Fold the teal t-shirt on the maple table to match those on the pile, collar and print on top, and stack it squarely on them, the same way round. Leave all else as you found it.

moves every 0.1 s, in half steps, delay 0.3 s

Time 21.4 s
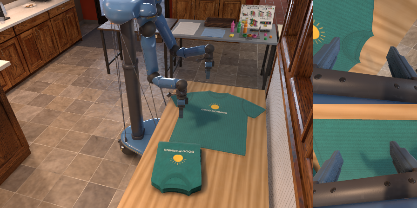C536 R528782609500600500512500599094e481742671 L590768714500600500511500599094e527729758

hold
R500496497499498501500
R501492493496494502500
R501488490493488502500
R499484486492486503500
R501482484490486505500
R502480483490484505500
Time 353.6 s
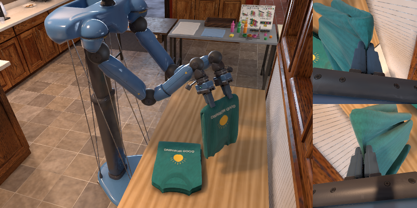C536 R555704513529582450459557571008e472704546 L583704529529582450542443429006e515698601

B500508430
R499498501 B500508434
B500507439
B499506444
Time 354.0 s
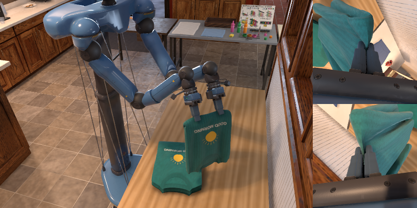C536 R531704488516582445476557578008e459704539 L562704497516582445524443422006e513698583

B499506449
B500506455
B500505460
B500504467
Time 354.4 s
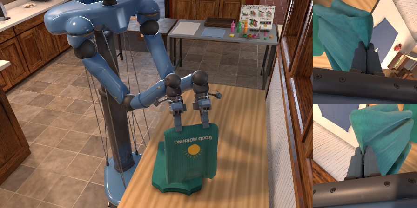C536 R509704473506582443491557581008e447704537 L541704476506582443509443419006e508698571

B500503474
B500502481
B500501487
hold
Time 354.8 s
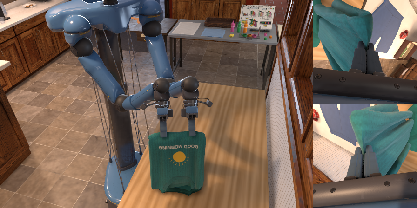C536 R493704466499582443501557582008e441704536 L526704465499582443499443418006e505698563

hold
hold
hold
hold
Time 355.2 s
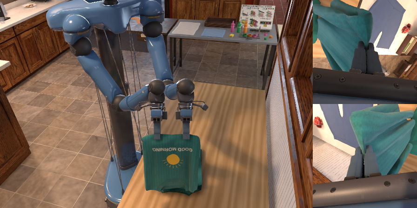C536 R489704464498582443503557582008e439704536 L521704462498582443497443418006e504698562

hold
hold
hold
hold
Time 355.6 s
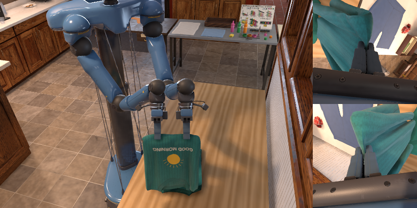C536 R489704464497582443503558582008e439704536 L521704463497582443497442418006e504698562

hold
hold
hold
hold
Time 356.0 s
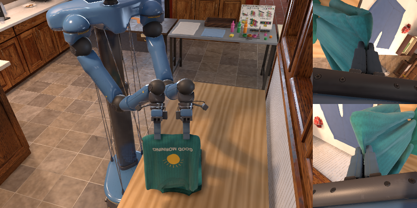C536 R489704464497582443503558582008e439704536 L521704463497582443497442418006e504698562

hold
hold
hold
hold
hold
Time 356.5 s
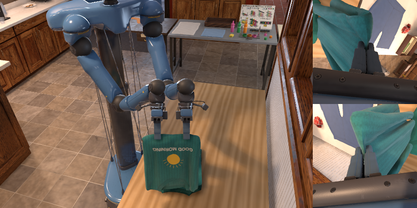C536 R489704464497582443503558582008e439704536 L521704463497582443497442418006e504698562

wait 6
R500498492500502500500 L500500492500502500500
R499498483 L499500480500504500500
R499500477500504500500 L497498473
R499500475 L497498470499504499500
R497500473500504500500 L499500469
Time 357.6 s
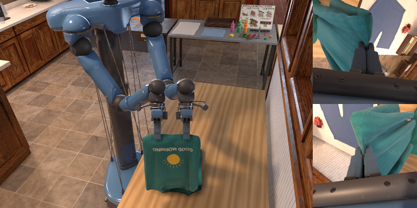C536 R489704463497582443504557582008e439703535 L521704461497582443496443418006e504697560

R497500473500506500500 L499500466500504500500
R499500472 L496502466500506500500
R499502469499504499500 L497500465
R497504468499506499500 L498502463500504500500
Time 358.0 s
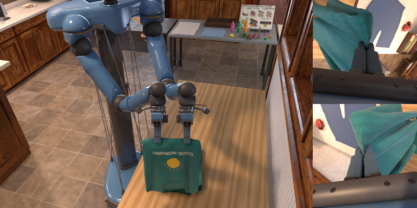C536 R489705457495582443506557582008e440701532 L521705454496582443494442418006e505692556

R496504466 L497504462500504500500
R497506465500504500500 L497506462499504499500
R497510465500504500500 L497510459499504499500
R497518462501504499500 L497518456500504500500
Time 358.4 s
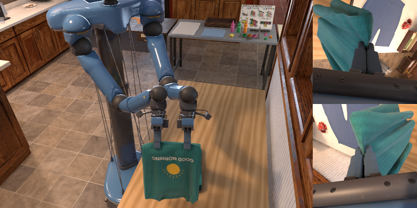C536 R488705449493582443509558581008e441698528 L521706446493582443491443418006e505684551

R497528462501504499500 L497526456503504500500
R496534469503504500500 L497534465503504500500
R498540482 L496538478
R500546494 L498546493501500499500
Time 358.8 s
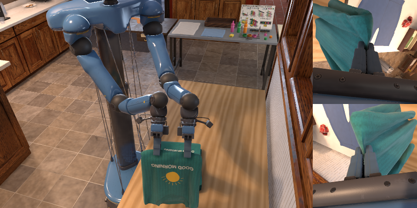C536 R488709441492582444512557582008e441695524 L520709436492582444488443419006e506673544

R500550506501500499500 L500550506
R502550515503500500500 L502550515503500500500
R502548521503500500500 L504550522
R504546528 L505546527501500499500
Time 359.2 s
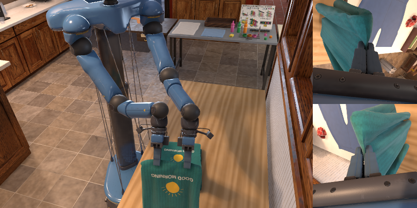C536 R487719437491583445513555582008e439696524 L519719432491583446487445418006e506668542

R504544534503500500500 L504544534503500500500
R505540539504500498500 L506538538503500500500
R506534544504500498500 L506536544
R506530546 L508532548501500499500
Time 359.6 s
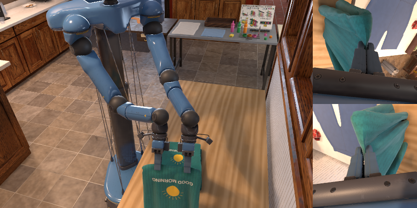C536 R488730442491584447513554583008e437700528 L520730437491584447486446417006e506677546

R508528548503500500500 L509528549
R508522548504500498500 L506524549503500500500
R508520551504500498500 L506520549
R508516551503500500500 L508514548
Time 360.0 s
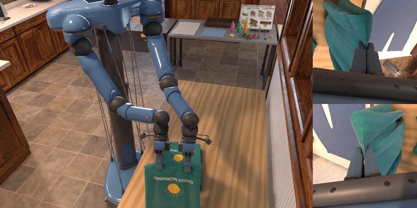C536 R490738452492586449514552585008e435705534 L522738447492585448486448416006e505690555

R508512551503500500500 L508512548
R506510549503500500500 L508510548
R508510548503500500500 L506510549503500500500
R506510546503500500500 L506510546503500500495
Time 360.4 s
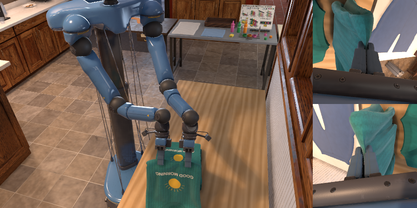C536 R492742463492587451514549586008e434709540 L524742457492586449486449415006e504700565

R506510544503500500500 L508512542
R506512541504502498500 L506512541
R506512538 L506512538501500499500
R506510535503500500500 L506510535
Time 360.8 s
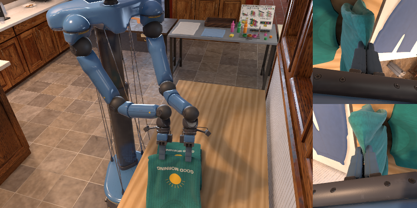C536 R493745473493588453514548587008e433711544 L525745468492586450486450415006e504707573

R504510534504500501500 L506510535
R504510531 L506510532503502500500
R504510531503500500500 L504510528
R504508528504500498500 L503510527
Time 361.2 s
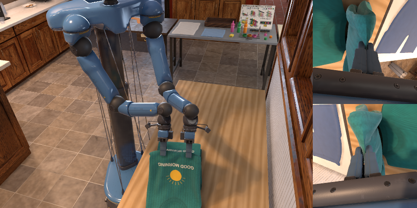C536 R495748481493589455514545588008e432713548 L527747476493587451486450414004e503712580

R504508522 L502508524
R502506521 L502506521
R502506518503498500500 L502504518
R500502511 L502504510
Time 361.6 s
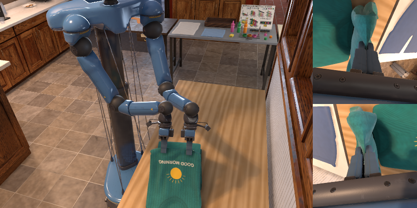C536 R496750488493590457515543589008e431714550 L528750483492587452486451414004e502714584

R500500503 L502502504
R500500500
hold
hold
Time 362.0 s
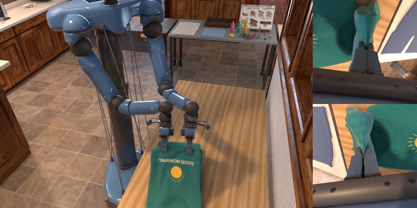C536 R496751491493591458514542590008e431714551 L528751486492587452486451414004e502715586

hold
hold
hold
hold
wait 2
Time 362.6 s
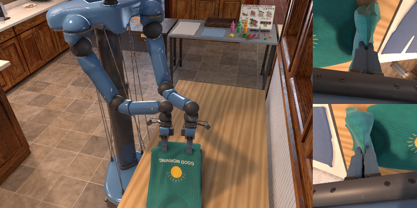C536 R496751491493591459514542590008e431714551 L528751486492587452486451414004e502715586

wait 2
R502502507 L500502506
R502508513 L502508513503500500500
R501512517503502500500 L502510518
R502512521 L504512520
R504512522503500500500 L504514522
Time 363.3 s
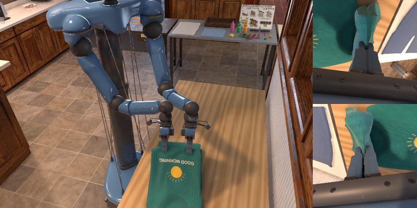C536 R496752492493591459514542590008e430714552 L528752487492588452486452414004e502716587

R504514522 L502516524501500499500
R504518525504500498500 L504516525
R503520530 L504518528503500500500
R504520531504500498500 L503520530
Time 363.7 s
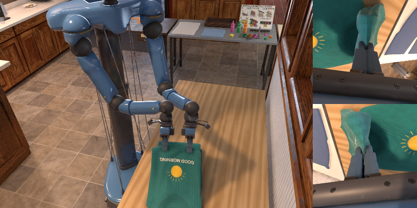C536 R497755497493592460515540590008e430715553 L529755491492588453486452413004e501718591

R504520531506500500500 L506522532
R506522532506500500500 L507522534501500499500
R506524535504500498500 L504524534503500500500
R504524537504500498500 L504526537503500500500
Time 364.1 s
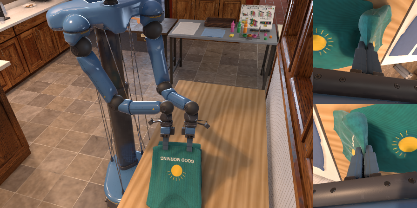C536 R498760503494593464515537592008e429716555 L530760498492588454486453413004e500720596

R504526537506500500500 L504526537503500500500
R504526537506500500500 L506526535503500500500
R506526535506500500500 L506528535
R506528535507500498500 L504528537503500497500
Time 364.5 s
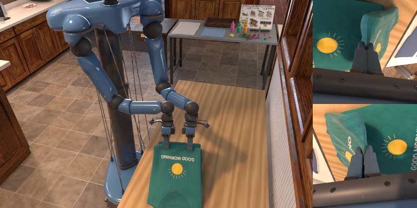C536 R499766511494594467515534593008e428717558 L531766506493589455486455412004e498722602

R506528538 L506528538
R504526537504500498500 L506526538503500500500
R504524537507500498500 L506524535503500500500
R504524537507500498500 L506524535
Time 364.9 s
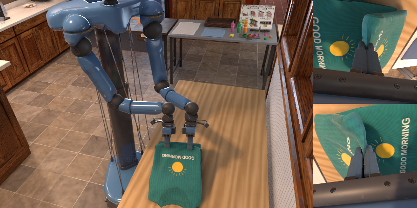C536 R501772519495595471515530594007e427717560 L533772514494590457485456411004e495723608

R506524535506500500500 L506524535503500500500
R506522532506500500500 L506522535
R506520532 L504520534504500498500
R504518534504500498500 L504518531
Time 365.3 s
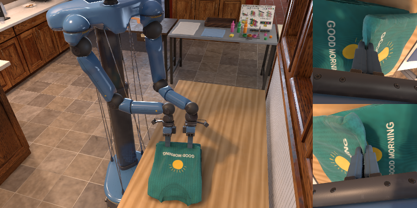C536 R502778527496597475516526595007e427718562 L534778522493590458486457411004e493724613

R504516531504500498500 L506518529503500500500
R504514528504500498500 L504516528
R504514525506500500500 L503514527503500500500
R502512524 L504512522
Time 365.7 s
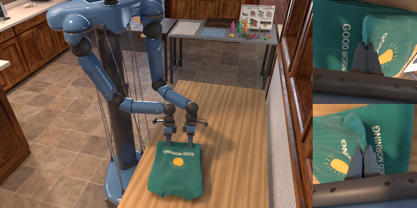C536 R503782534496597477516523596007e427718564 L535782529494591459486459410004e491725616

R504510522503498500500 L505510521
R502508518 L504508520503500500500
R502506515503500500500 L502506515
R500504508 L500504508
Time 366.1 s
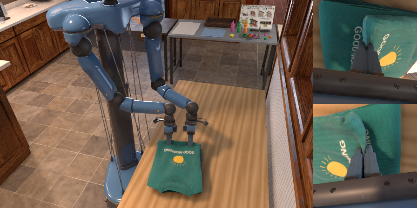C536 R504785539496598480515520597007e428718565 L536785534493592460486460410004e490725619

L500502503501500499500
hold
hold
hold
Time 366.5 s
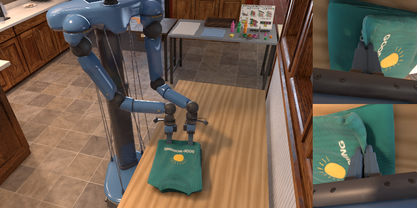C536 R504786541496598481515519597007e428718565 L536786536494592461485461409004e489725620

hold
R502502504 L500500503
R502504507 L502502507
R502504510501500499500 L500504511
R502504513 L502506513503500500500
R502506515 L503506514504500498500
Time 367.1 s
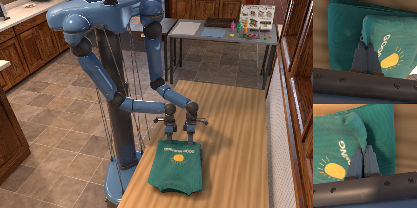C536 R504787542496598481515519597007e428717565 L536786536494592461485461409004e489725620

R502506515 L502506515504502498500
R504506517503500500500 L504508517
R504508517 L504508517503500500500
R504508517503500500500 L504508517506500500500
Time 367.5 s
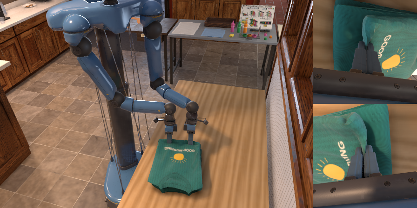C536 R505788544497598482515519597007e429717566 L537788539494593463485463408004e488725621

R503506514 L504506517506500500500
R503504514 L503506514504500498500
R503504514501500499500 L502506513504500498500
R502504510 L502504510
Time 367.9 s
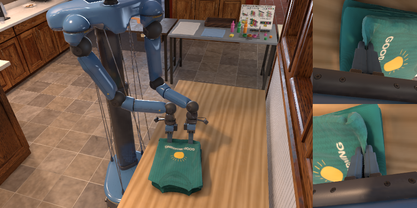C536 R506790548497599483516517597007e429717567 L538790543494594466485465408004e488725622

R500504508503500500500 L500502508503500500500
L500502506
hold
hold
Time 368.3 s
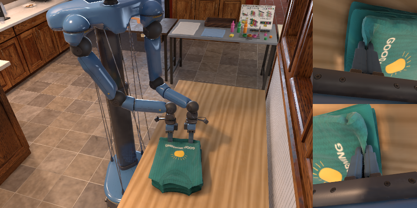C536 R506791550497599484516516597008e430717567 L538791545495594467485467407004e487725622

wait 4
R500498500500500500513 L501498501500500500514
R500498503500500500530 L501498501500500500531
R502496510 L502496510
R504494517500500500540 L502494518501500499540
R504490520 L502488518
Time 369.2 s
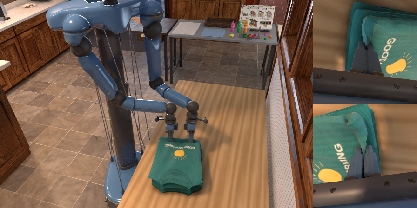C536 R506791551497599484516516597007e430717567 L538791545494594467485467407004e487725622

R502484515500500500517 L502484515500500500517
R500476511503500500500 L503476511501500501500
R499468510503500500506 L503468508503500500507
R496462504503500500500 L503462503504500498500
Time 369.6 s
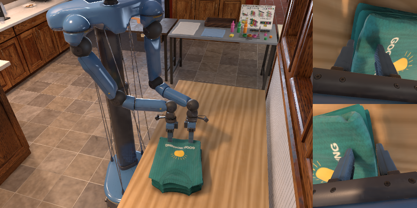C536 R507789554497599484516516597054e430717569 L539789549495595468485467407052e486725624

R492460500504500498506 L504462498506500500506
R484458496 L508458491506500500500
R480456492503500500504 L514458488507500498505
R477460490504500501500 L516460485507500498500
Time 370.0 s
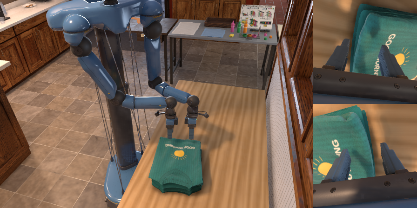C536 R506782556498599487516514598066e427718569 L540782550495595470484470406065e486725624

R475468488504500501504 L516464482508500500505
R475472486503500500500 L516468479507500498500
R474476484503500500505 L516470477507500498504
R472478483 L516470474508500497500
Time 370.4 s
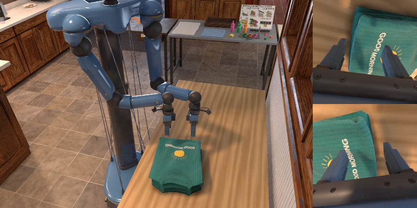C536 R502772554498599490516511598075e423720568 L543773548496597475484475405075e491725619

R469478477501500499503 L517472470507500495504
R468478473503500497500 L517474467506500497500
R469480472503500500504 L517474464506500497503
R469482469503500500500 L515474460505500494500
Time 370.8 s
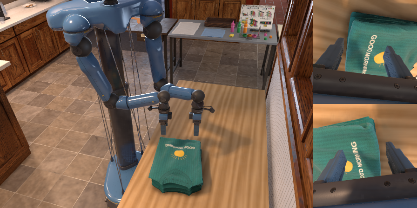C536 R496767550499600491516509598083e418722567 L547766542498598481484481403083e497724611

R467482465 L517476458505498494503
R466484463501500499500 L516480455504498496500
R466486463501500499505 L515482454504500496500
R467490462 L513484453504500496500
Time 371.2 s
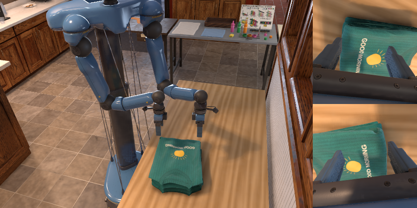C536 R489763543500600494516506599087e412723566 L550760533502599485484486402089e502721602

R467490462 L515486454504500496503
R467492462501500499500 L515488454503500494500
R470494462 L514490456503500494500
R473494464 L509492457503500494500
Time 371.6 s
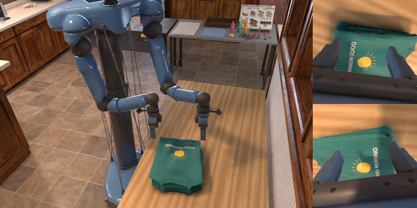C536 R481760535501600495516505599092e408724565 L554757523505599489484490402092e507717592

R474496466 L511494458503500494500
R476496467500500500500 L510496463501500496500
R478498471 L510496466501500496500
R479500475 L509496470501500496500
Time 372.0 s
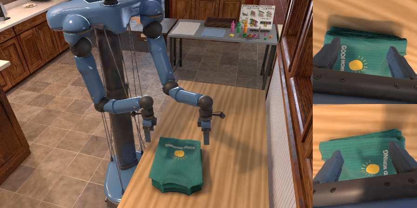C536 R475758526502600496516504599092e405724564 L557755513509599491483493402092e510712584

R484500479 L506498476500500497500
R490498488501500499500 L502500486
L501498496
R500500500
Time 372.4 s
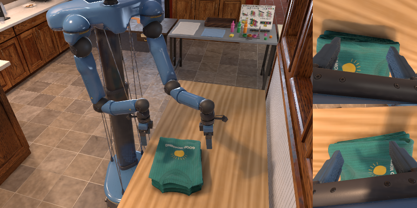C536 R470758520502600496516504599092e404724563 L559754506512599493483495402092e512708578

hold
hold
hold
hold
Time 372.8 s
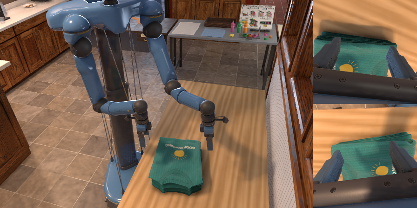C536 R469758519503600497516503599092e404724563 L559754504512599492483494402092e512708577

hold
hold
hold
hold
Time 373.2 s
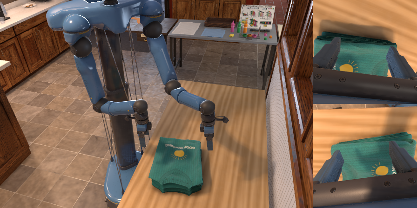C536 R469758519503600496516503599092e404724563 L559754504512599492483494402092e512708578

hold
hold
hold
hold
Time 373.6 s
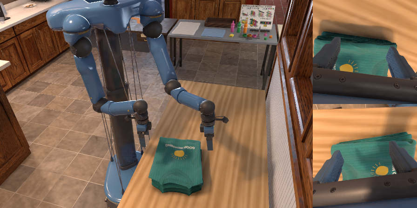C536 R469758519503600496516503599092e404724563 L559754504512599492483494402092e512708578

hold
hold
hold
hold
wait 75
done
